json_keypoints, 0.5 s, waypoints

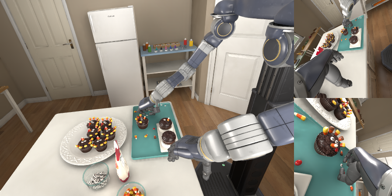R 509 -101 9, -8 -30 -95, 97 -26 0, 10, tips 17 29 106, 18 63 107, 6 43 73, -10 40 66, -21 39 59. L 388 349 148, -1 -1 -100, -58 82 0, 83, tips 15 2 124, 21 -96 125, 4 -96 126, -13 -96 121, -27 -95 107. Base. Camera 495 651 575, 1 -86 -52, -99 5 -10
{"right": {"points": [518.9, -65.2, 123.0, 494.9, -97.4, 8.9, 523.5, -105.1, 8.9], "thumb": [17.0, 28.6, 106.0], "index": [17.8, 63.2, 107.2], "middle": [6.4, 43.3, 73.1], "ring": [-10.1, 40.3, 65.6], "little": [-21.2, 39.1, 59.2]}, "left": {"points": [388.6, 350.1, 267.9, 358.3, 391.3, 147.8, 417.5, 307.1, 148.0], "thumb": [15.1, 2.2, 124.2], "index": [21.4, -95.8, 125.2], "middle": [3.7, -95.8, 125.6], "ring": [-12.6, -95.9, 121.5], "little": [-27.2, -94.8, 107.1]}, "base": [0.0, 0.0, 0.000]}

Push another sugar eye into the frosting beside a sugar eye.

{"right": {"points": [521.8, -65.4, 115.0, 501.7, -98.7, 1.0, 522.3, -104.2, 1.0], "thumb": [18.1, 34.4, 106.6], "index": [19.0, 55.6, 108.1], "middle": [6.4, 43.3, 74.1], "ring": [-10.1, 40.3, 66.6], "little": [-21.2, 39.1, 60.2]}, "left": {"points": [388.5, 350.2, 267.9, 358.2, 391.5, 147.8, 417.5, 307.3, 148.0], "thumb": [15.2, 1.3, 124.2], "index": [21.3, -96.6, 125.3], "little": [-27.4, -96.5, 106.8]}, "base": [0.1, -0.1, 0.000]}
